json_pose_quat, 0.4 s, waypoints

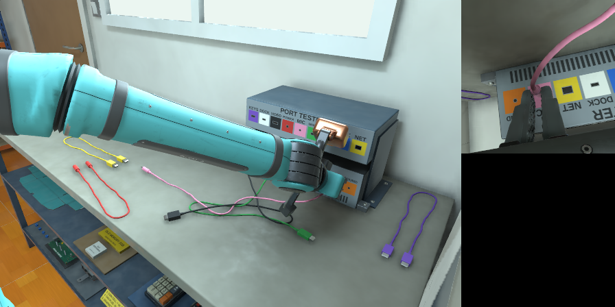R 718 -276 63, 81 0 -59, 0 100 0, 9. Base. Camera 99 -491 465, 68 57 -46, 65 -76 1
{"arm": {"position": [0.718, -0.276, 0.063], "rotation": [0.452, -0.001, 0.892, -0.002], "gripper": 0.009}, "base": [0.000, 0.000, 0.000]}

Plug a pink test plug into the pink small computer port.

{"arm": {"position": [0.731, -0.276, 0.063], "gripper": 0.000}}
